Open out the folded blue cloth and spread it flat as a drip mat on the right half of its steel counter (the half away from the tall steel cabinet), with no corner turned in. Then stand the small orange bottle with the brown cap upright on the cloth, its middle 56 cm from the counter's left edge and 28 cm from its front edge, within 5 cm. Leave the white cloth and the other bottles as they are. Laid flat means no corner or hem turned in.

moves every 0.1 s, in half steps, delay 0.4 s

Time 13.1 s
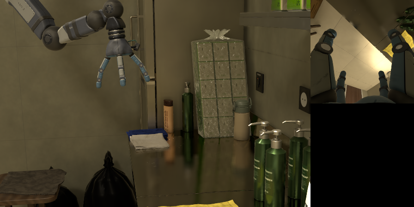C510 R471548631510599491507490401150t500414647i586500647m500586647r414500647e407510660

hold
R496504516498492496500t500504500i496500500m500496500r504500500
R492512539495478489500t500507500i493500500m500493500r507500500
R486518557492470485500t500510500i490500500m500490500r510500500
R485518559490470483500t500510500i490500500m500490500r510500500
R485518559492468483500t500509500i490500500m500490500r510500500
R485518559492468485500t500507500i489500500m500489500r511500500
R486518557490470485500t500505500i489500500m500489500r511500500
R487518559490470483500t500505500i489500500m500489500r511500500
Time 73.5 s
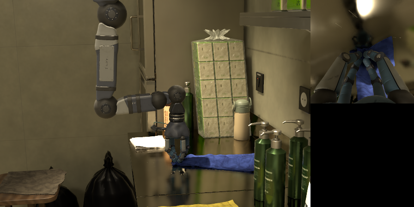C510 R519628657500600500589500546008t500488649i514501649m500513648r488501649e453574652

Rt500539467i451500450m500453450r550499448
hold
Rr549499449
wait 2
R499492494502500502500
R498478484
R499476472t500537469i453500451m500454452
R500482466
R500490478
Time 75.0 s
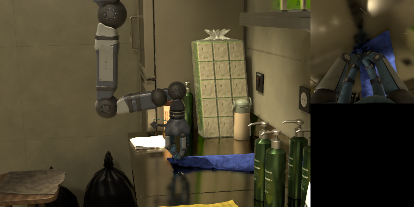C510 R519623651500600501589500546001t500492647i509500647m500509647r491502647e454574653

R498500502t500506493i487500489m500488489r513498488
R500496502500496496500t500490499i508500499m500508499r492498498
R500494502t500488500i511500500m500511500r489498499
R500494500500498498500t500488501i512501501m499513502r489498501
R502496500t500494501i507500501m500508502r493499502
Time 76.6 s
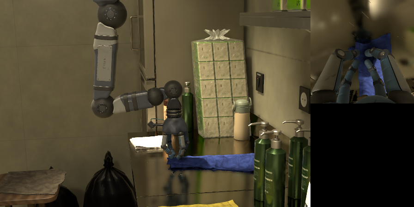C510 R517623653502600500587498549024t500480647i520500647m500520647r480500647e450574652

R500512500
R500510500
hold
hold
Rt500501500
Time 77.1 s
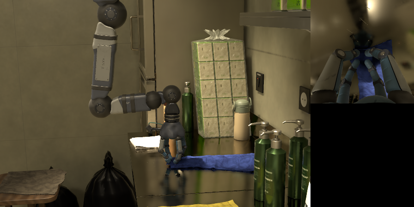C510 R515628653500600500587500549024t500480647i520500646m500520647r480500647e448573652

Rt500504500i497500500m500496500r504501500
Rt500506500i496500500m500495500r505501500
Rt500506500i496500500m500495500
Rt500506500i496500500m500494500r505500500
Rt500506500i495500500m500494500r505500500
Rt500506499m500494499r505500500
Rt500507499i495500500m500493499r506500499
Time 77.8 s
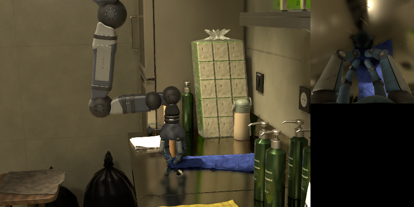C510 R515628654501600500587499549018t500483647i518500646m500518647r483500647e448573652

Rt500507499i495500500m500493499r507500499
Ri494500500m500493499
Rt500502499i493500500m500497499r503499499
Ri492500499
hold
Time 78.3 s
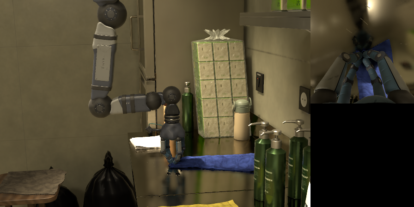C510 R515628654501600500587499549005t500491647i513500647m500512647r487501648e448573652

Rt500519489i475500483m500474484r526500484
Rt500531477i460501464m500458465r542500465
Rt500538467i453501448m500450448r550500449
Ri454500450m500451449r548500451
hold
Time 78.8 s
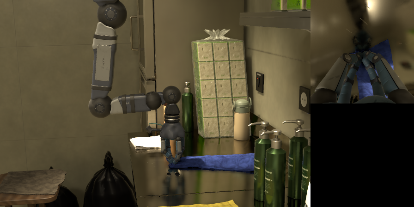C510 R515628654501600500587499549004t500491648i510499649m500512648r487500648e448573652

hold
R498492496500500502500
R499482490
R498480478500500502500
R499482472
R500488480
R501496494500500500500
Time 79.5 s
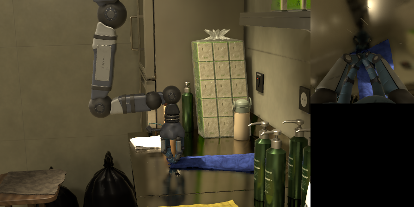C510 R515627653500600500587500549000t500494647i507501647m500509647r491501647e448574652

R498500500
hold
hold
hold
R504496478499492494500
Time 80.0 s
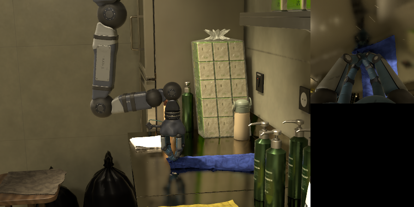C510 R515624648500600500587500549000t500494647i507501647m500509647r491501647e449574653

R507494455497484488500
R508496443495480487500
R511498441495478491500
R511502439494478495500m500452450
R511506439492478497500t500536469
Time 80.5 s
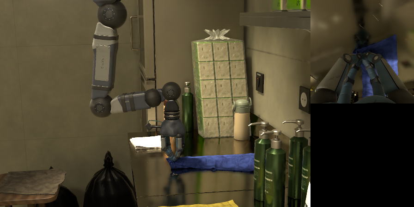C510 R515623645503600499585498552000t500494647i507501647m500509647r491501647e449574654

R506508442494478499500
R504508444496480504500
R504510448498484504500
R501510452497486506500
R497512455499486506500
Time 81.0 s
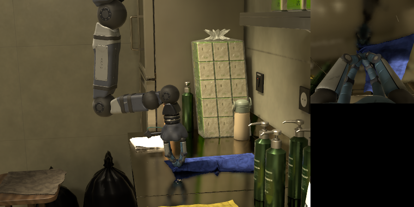C510 R518624629509600497573496569000t500494647i507501647m500509647r491501647e451574657

R499510458501488506500
R499506474500492504500
hold
hold
hold
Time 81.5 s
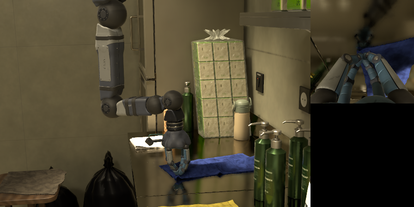C510 R518626616505600497562499579000t500494647i507501647m500509647r491500647e459575654

Rt500535469i455499452m500452451r546500453
Rt500524480i466499468m500463467r536500468
R500502500t500501494i493499490m500490490r509500490
Rt500483500i515499499m500513499r487500499
Rt500481501i519500501m499518501r483501501
Rt500481503i521500503m499520503r481501503
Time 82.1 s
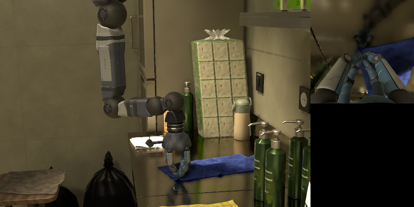C510 R518627613504600497560500580000t500494647i507501647m500509647r491500647e461575653

Rt500492501i511500502m499510502r490500502
Rt500499500i503500500m500503500r497500500
R500496500i499500500m500499500r501500500
R504478502497498494500
R511460505491496487500
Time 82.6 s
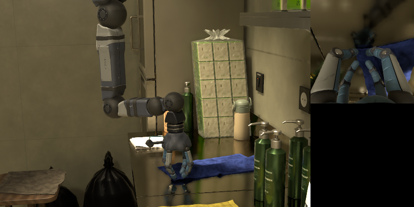C510 R518627613504600497560500580035t500474647i525500646m500525647r475500646e461575653

R530458515490494483500
R554466522490492479500
R570476526491490477500
R575482529492488479500
R579490529498488486500
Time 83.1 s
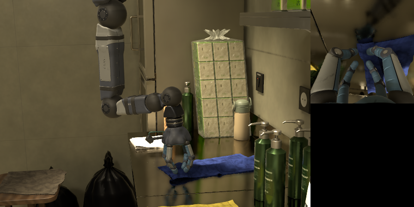C510 R520621614510599493558500581035t500474647i526500646m500526647r474500647e459575654

R579498527501488494500
R578506525505490507500
R578512525508490515500
R580514525508490519500
R570512524506492519500
